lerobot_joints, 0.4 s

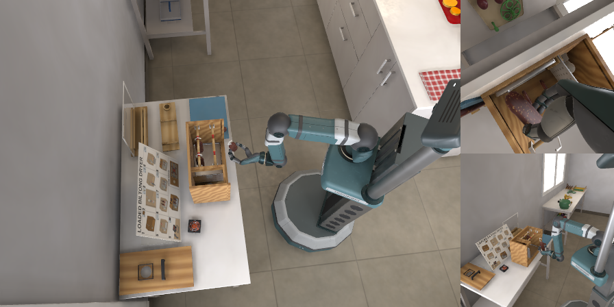R joints -15 80 114 -104 -106, 574 99 879, 92 -35 16, 38 90 -23, 32, tips 16 22 124, 21 69 126, 5 69 125. Torso joints 736. Base. Camera 341 761 2426, 14 -37 -92, -92 -38 1
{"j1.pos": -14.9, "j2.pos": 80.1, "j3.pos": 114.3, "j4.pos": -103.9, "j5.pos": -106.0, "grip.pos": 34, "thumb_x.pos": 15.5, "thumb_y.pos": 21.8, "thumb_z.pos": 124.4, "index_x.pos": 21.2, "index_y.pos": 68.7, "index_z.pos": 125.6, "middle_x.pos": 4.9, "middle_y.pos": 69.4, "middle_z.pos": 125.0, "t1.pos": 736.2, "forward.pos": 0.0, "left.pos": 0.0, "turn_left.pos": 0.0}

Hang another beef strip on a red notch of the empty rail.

{"j1.pos": -16.0, "j2.pos": 79.2, "j3.pos": 106.0, "j4.pos": -94.8, "j5.pos": -105.4, "grip.pos": 18, "thumb_x.pos": 15.5, "thumb_y.pos": 32.8, "thumb_z.pos": 122.4, "index_x.pos": 20.9, "index_y.pos": 62.4, "index_z.pos": 124.3, "middle_x.pos": 4.9, "middle_y.pos": 66.2, "middle_z.pos": 124.0, "t1.pos": 736.2, "forward.pos": 0.0, "left.pos": 0.0, "turn_left.pos": 0.0}
